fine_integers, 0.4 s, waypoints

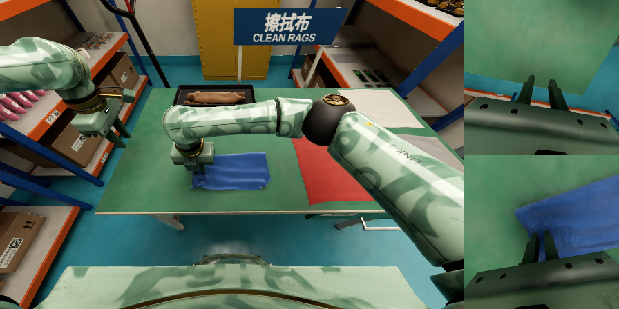R 418 106 814, 0 0 -100, 0 -100 0, 12. L 468 320 911, 0 0 -100, -100 -2 0, 29. Base. Head 0 56. Camera 179 0 1263, 56 0 -83, 0 -100 0
41822,10638,81444,-31400,0,14,1229,46809,32013,91133,-22406,21996,31,2885,0,0,0,4,9794

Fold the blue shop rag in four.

41849,10620,81231,-31459,43,13,0,46837,32020,91119,-22401,21977,-156,2885,26,-31,-1,12,9793
